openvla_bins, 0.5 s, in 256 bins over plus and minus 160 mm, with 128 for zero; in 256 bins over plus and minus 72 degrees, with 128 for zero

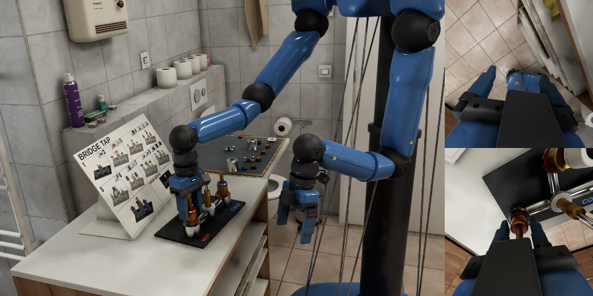R -91 184 1167, 7 93 35, 65 -31 69, 45. L 187 214 1069, -11 96 27, -44 -29 85, 94. Base. Camera 1564, -7 -93 -36

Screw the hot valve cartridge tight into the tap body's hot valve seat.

128 128 127 121 29 90 123 128 128 128 128 128 128 255 128 128 128
